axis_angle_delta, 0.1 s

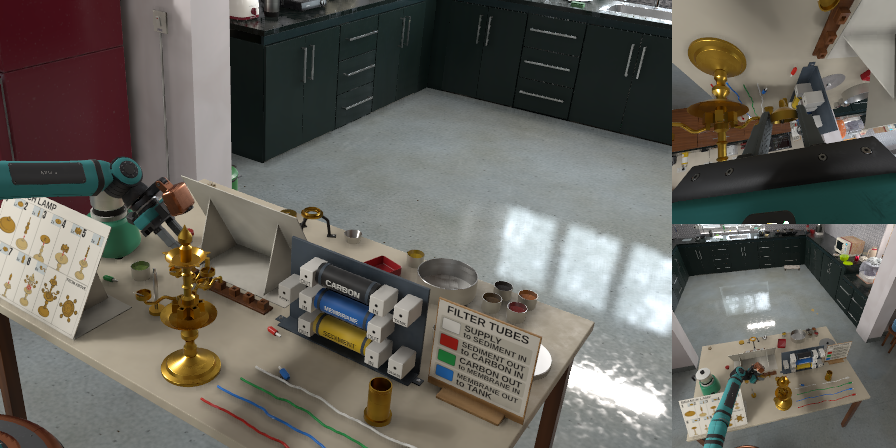R 630 -84 235, 42 -59 -69, 82 57 2, 35. Base. Camera -71 -1615 1173, 54 70 -46, 81 -59 5

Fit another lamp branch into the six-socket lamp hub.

position: -3.7 -1.0 1.4; rotation: -0.08 0.05 -1.00 13.1; gripper: 0.0
base: 0.0 0.0 0.0
